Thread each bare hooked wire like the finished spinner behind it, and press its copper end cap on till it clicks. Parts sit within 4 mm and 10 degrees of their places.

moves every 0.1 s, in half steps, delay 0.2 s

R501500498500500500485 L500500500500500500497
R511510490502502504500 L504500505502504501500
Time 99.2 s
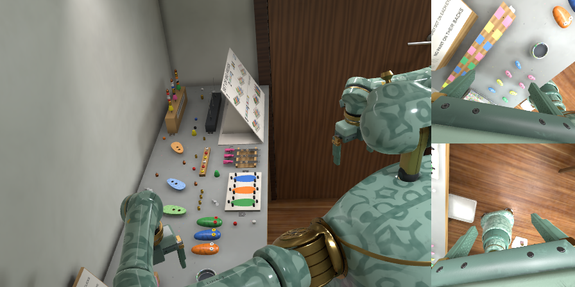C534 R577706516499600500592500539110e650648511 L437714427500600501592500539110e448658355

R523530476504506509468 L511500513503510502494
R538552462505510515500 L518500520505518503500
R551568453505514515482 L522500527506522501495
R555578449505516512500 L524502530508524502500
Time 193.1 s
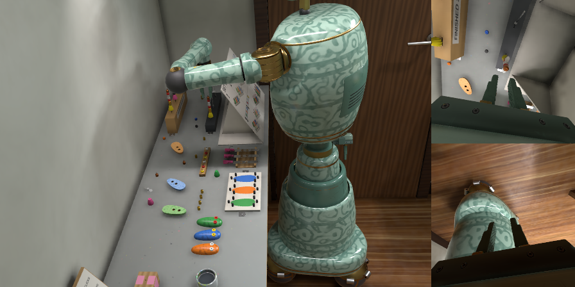C534 R618850699497593463600500491030e629727716 L464724669500600499600500494022e445668599

L490516390491468499500
L491516388492468498500
L494520388492468498500
L497522390492468498504
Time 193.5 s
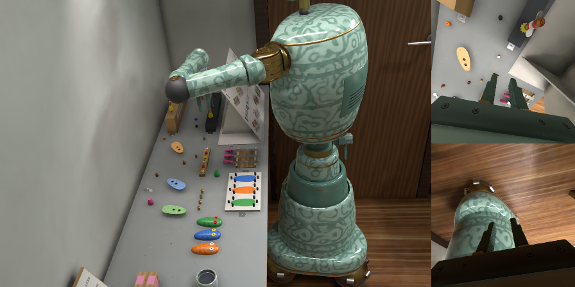C534 R618850699497593463600500491030e629727715 L461727644501600493598500518025e446667579

L504524391490466497500
L508526391490464497500
L512530396491464495500
L517532399491464495503
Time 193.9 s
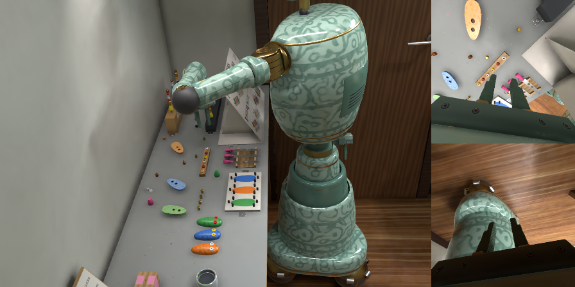C534 R618850699497593463600500491030e629727716 L460732621505599488591500541029e454665558

L523534405491464495500
L527536407491464495500
L527536409492464493500
L526534416492466493500
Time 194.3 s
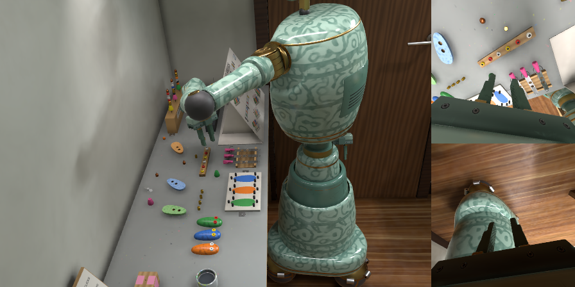C534 R618850699497593463600500491030e629727716 L463738602512598485579500561032e466663542

L519532435496474495500
L514530457498484496503
L505518480498492499500
L501506494
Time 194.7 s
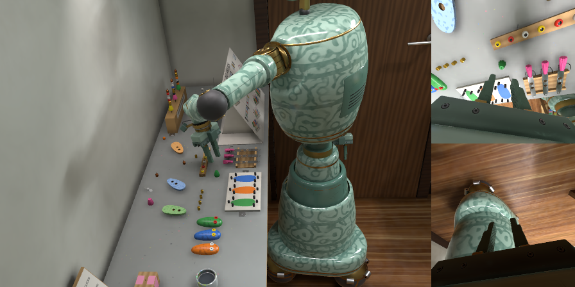C534 R618850699497593463600500491030e629727716 L468746585519597485563500578032e476658533

hold
hold
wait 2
L500520500
L501540503
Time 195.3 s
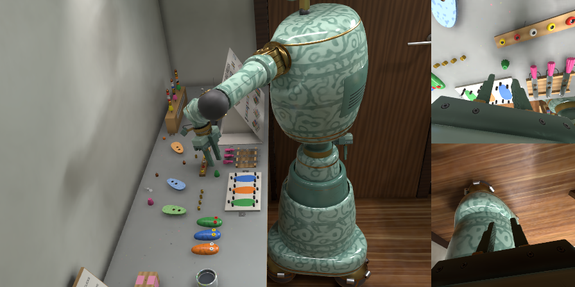C534 R618850699497593463600500491030e629727716 L469748582520597484560500580035e477658532

L499550502
L500548500
L501540498
L500526500
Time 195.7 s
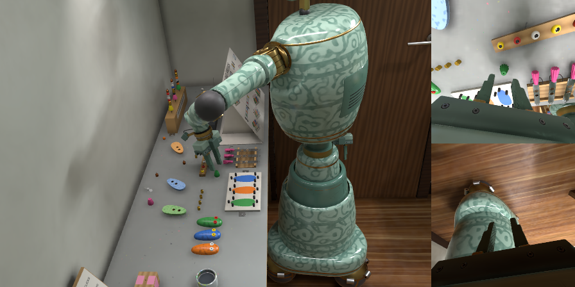C534 R618850699497593463600500491030e629727716 L469755583521597484560500580035e473660535

L500514500
L500508500
hold
hold
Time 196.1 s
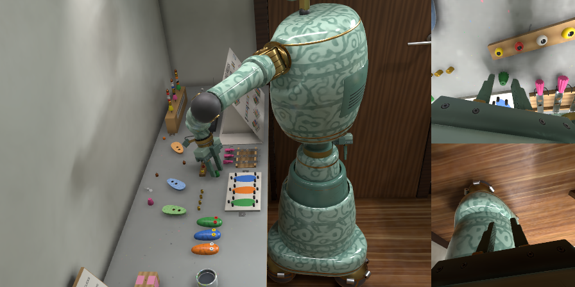C534 R618850699497593463600500491030e629727716 L469762583521597484560500580035e470662537

hold
L500498500500500500465
hold
hold
hold
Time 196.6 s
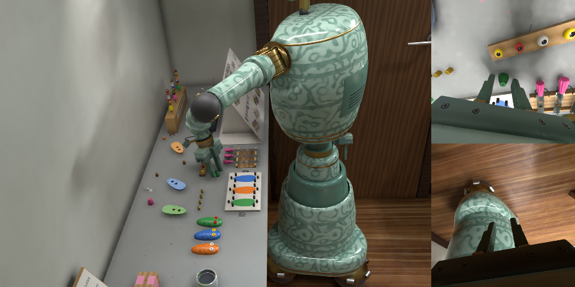C534 R618850699497593463600500491030e629727716 L469762583521597485560500580034e470662537

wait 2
L500472500
L500444504
L498424520500496500500
L493420540500490500500
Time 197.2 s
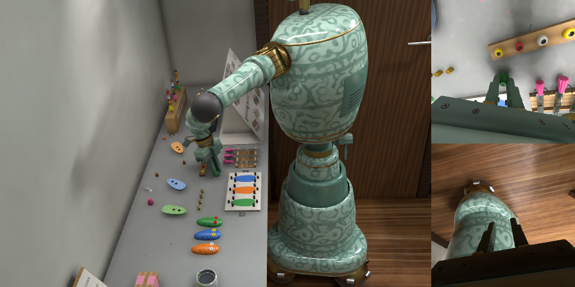C534 R618850699497593463600500491030e629727716 L469760583521597485560500580016e471662536

L486432568498486499500
L483448589498482499500
L481458600500478500500
L482458603500478500500
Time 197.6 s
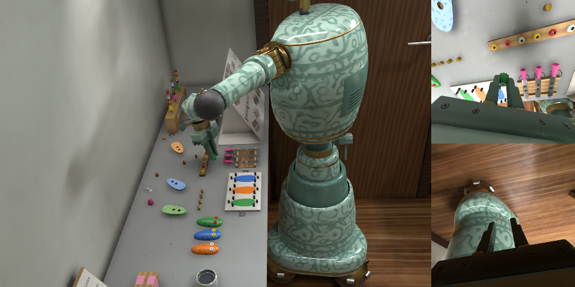C534 R618850699497593463600500491030e629727715 L467745591521597486555500584016e472660536

L483458601500478500500e443514566
L481460600502478501500e448508574
L479458599502480501500
L482460598501480498500
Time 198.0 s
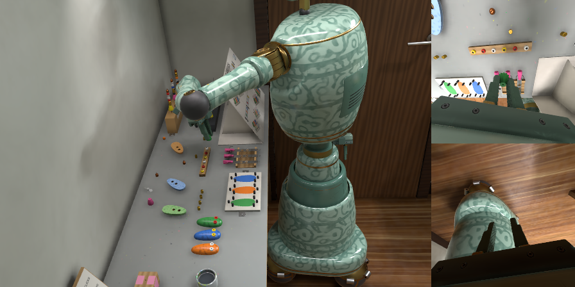C534 R618850699497593463600500491030e629727716 L464736612524597489541501591016e460665549

L484460599500478500500
L483462601502478501500
L489466602502478501500
L492470604502478501500
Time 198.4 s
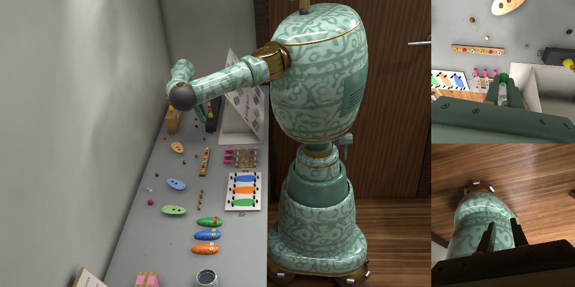C534 R618850699497593463600500491030e629727715 L460728630525596492528501596016e451665565

L497476605502478501500
L500482607502478501500
L506488608502476501500
L509492607502476501500
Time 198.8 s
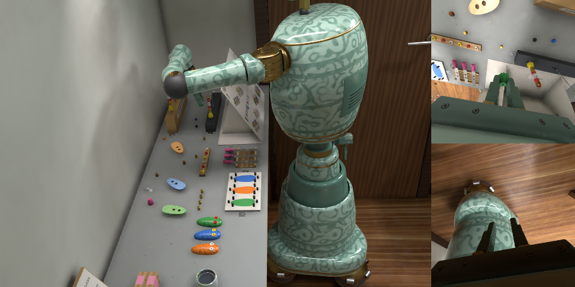C534 R618850699497593463600500491030e629727715 L458721655526597497510501599016e445663584

L514496608502476501500
L515500609502476501500
L516502607501478503500
L516502607502478501500
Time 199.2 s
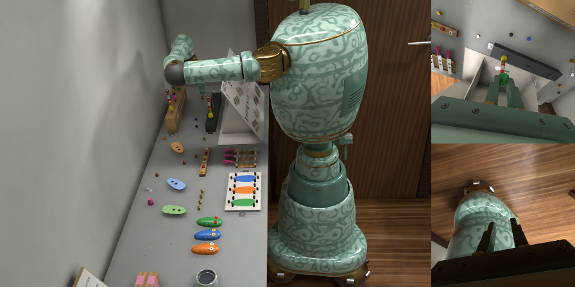C534 R618850699497593463600500491030e629727715 L460719678527596501493501600016e445662605

L516502607503476502500
L516502607503476502500
L516502604501478503500
L514504599502478501500
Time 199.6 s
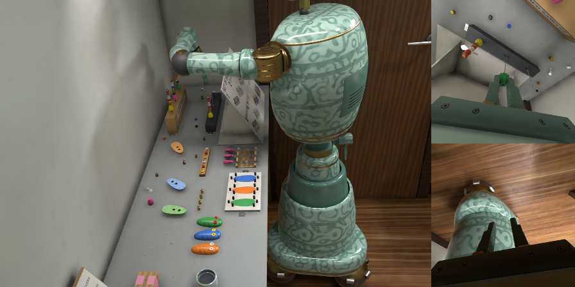C534 R618850699497593463600500491030e629727715 L463719697526596504479501598016e450662625

L511512576502482501500
L506520545503490502500
L501516519
L499508506502498501500
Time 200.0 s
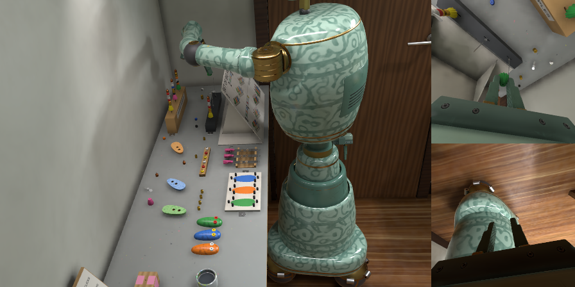C534 R618850699497593463600500491030e629727715 L467719719525596509463501593016e461663643

hold
L500502500
hold
hold
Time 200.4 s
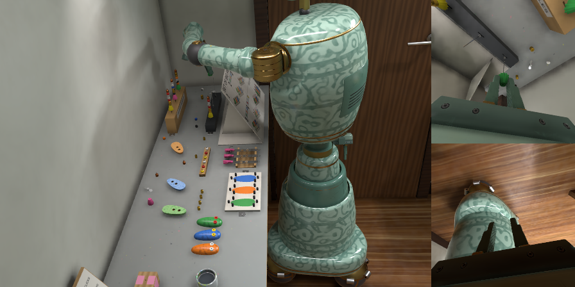C534 R618850699497593463600500491030e629727715 L468722723524597510460500592016e463664645

L508500502
L517502507
L517504507
L510504503
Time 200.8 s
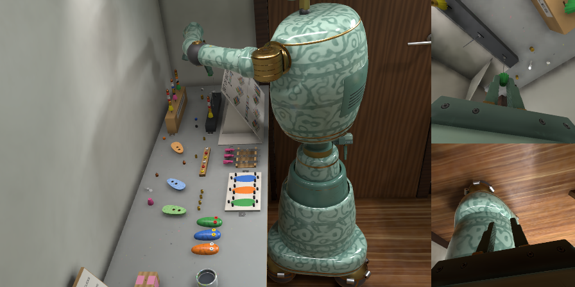C534 R618850699497593463600500491030e629727715 L468722723524597510460500592016e463664646

L504504500
L503506499
L500508500
L500508500
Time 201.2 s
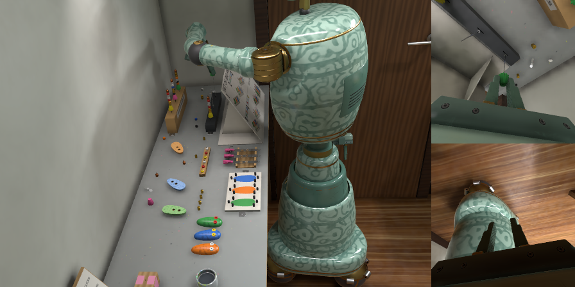C534 R618850699497593463600500491030e629727715 L471723724524597510460500592016e464665647

L500510500
L501510498
L501506498
L500502500
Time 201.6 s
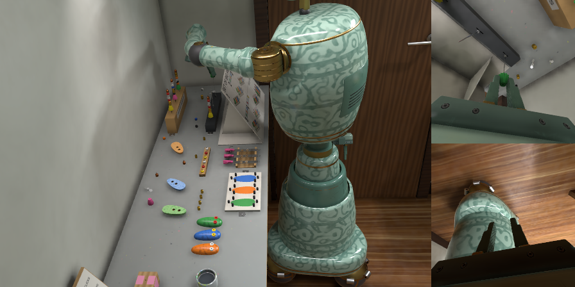C534 R618850699497593463600500491030e629727715 L471725724524597510460500592016e464666647

L500500500
hold
L501502498
L501520498
L501540498
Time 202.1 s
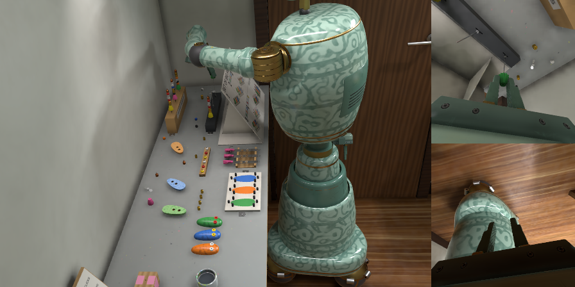C534 R618850699497593463600500491030e629727715 L471726725524597510460500592016e464666647

L500554500
L500560500
L500562500
L498562499
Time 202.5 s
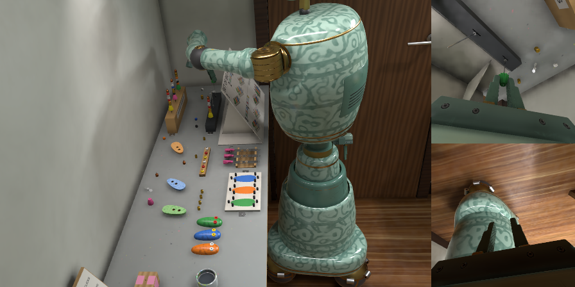C534 R618850699497593463600500491030e629727715 L471733724524597510460500592016e465670647

L500552500
L501540498500500500512
L500520500
hold
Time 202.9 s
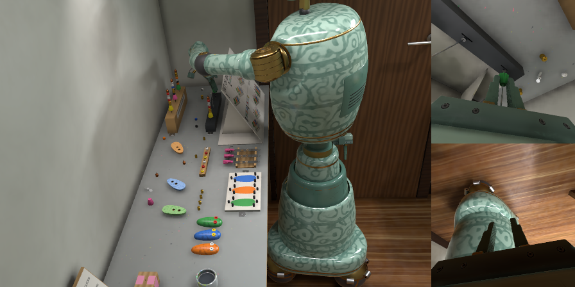C534 R618850699497593463600500491030e629727715 L471745724524597510460500592016e469678649

L500498500
hold
hold
hold
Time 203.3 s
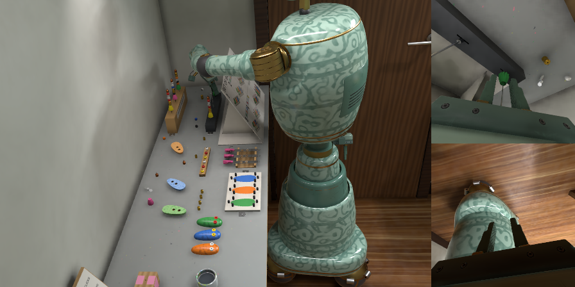C534 R618850699497593463600500491030e629727715 L471749725524596510460500592028e470679649

L500470500
L500440500
L500410500
L500400496499502502500
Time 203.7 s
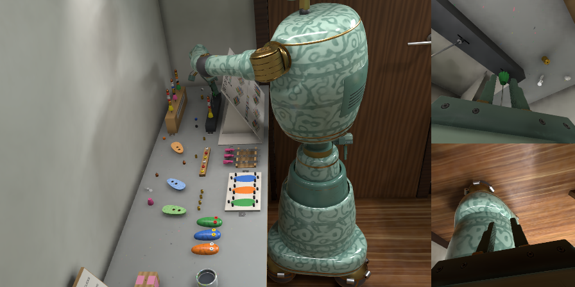C534 R618850699497593463600500491030e629727715 L471747725524597510460500592028e469678649

L493402484498506503500e475438483
L483418469497510505500
L467448441494520510500
L456478421494528515500
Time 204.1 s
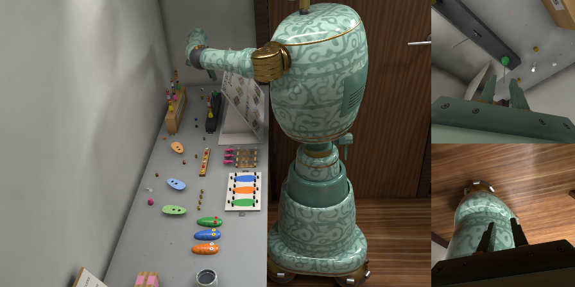C534 R618850699497593463600500491030e629727715 L471730724523597510461500592028e464667646

L449496410494532518500
L448500407495534520500
L448500407495534520500
L449500410496534519500
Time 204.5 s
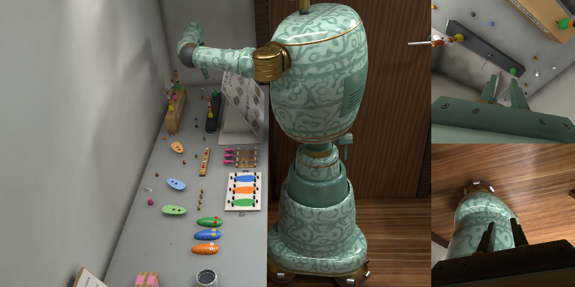C534 R618850699497593463600500491030e629727715 L462720709514599504478499598028e455661635

L447502409498534520500
L449502410498534520500
L449500412500534521500
L448502414502534520500
